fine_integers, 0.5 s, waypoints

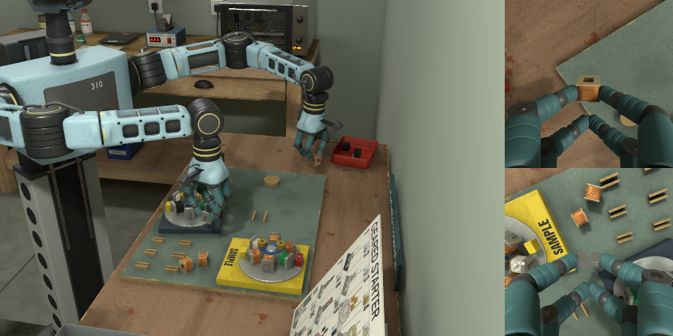R 524 41 120, 0 0 -100, -98 -18 0, 18, tips 19 -17 130, 19 17 130, -19 5 130, -19 -4 131. L 492 460 94, -5 0 -100, 0 -100 0, 16, tips 19 15 129, 19 -17 130, -19 -5 129, -19 5 130. Base. Camera 1252 -618 733, -60 66 -46, 74 67 -1
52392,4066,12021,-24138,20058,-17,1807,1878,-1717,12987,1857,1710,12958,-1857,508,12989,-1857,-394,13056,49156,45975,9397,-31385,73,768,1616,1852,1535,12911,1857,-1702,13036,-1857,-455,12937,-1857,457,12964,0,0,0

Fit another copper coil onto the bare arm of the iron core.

52381,4057,12041,-24132,20055,-19,348,1874,1087,11577,1957,-2591,9758,-1857,-3309,9546,-1857,3569,9378,38689,29530,12274,-30219,8031,795,114,1837,-1329,11335,1857,2576,9959,-1857,3358,9542,-1857,-3349,9562,1,-15,1
